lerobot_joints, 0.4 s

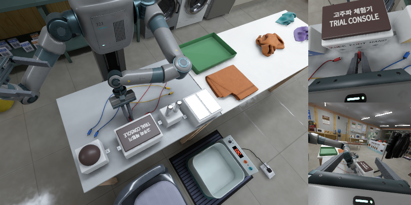R joints 14 46 53 128 -55 87 -14, 387 -375 385, 51 86 -7, 86 -51 3, 128. L joints 78 3 -90 109 51 -101 -77, 553 -108 51, 48 0 -88, 0 -100 0, 12. Torso joints 657. Camera 868 -197 849, -38 29 -88, 49 87 8
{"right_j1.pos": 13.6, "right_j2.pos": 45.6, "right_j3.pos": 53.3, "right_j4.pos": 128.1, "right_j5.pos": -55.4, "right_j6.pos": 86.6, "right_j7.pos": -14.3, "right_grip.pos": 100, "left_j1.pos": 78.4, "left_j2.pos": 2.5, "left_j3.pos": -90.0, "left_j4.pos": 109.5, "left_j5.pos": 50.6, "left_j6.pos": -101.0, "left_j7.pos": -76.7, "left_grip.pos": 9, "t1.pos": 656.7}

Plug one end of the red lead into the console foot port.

{"right_j1.pos": 13.6, "right_j2.pos": 45.6, "right_j3.pos": 53.2, "right_j4.pos": 128.1, "right_j5.pos": -55.5, "right_j6.pos": 86.6, "right_j7.pos": -14.4, "right_grip.pos": 100, "left_j1.pos": 78.8, "left_j2.pos": 3.4, "left_j3.pos": -89.9, "left_j4.pos": 106.3, "left_j5.pos": 50.1, "left_j6.pos": -98.0, "left_j7.pos": -80.2, "left_grip.pos": 0, "t1.pos": 656.7}
